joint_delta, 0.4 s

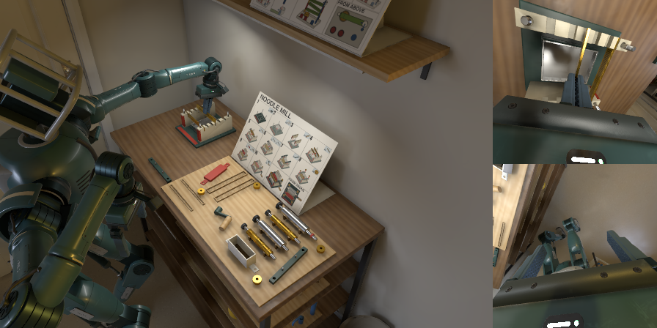R joints 129 70 -90 129 -55 109 -100, 281 -266 1114, -1 0 -100, -26 -97 0, 110. L joints 83 52 -79 29 -95 102 -83, 483 571 905, -20 -12 -97, -85 -48 23, 3. Torso joints 360. Base. Camera 480 -900 1854, 9 75 -65, 99 -12 0

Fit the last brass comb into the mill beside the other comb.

R500498500499500500500500 L471590516678508435585497 B500500500
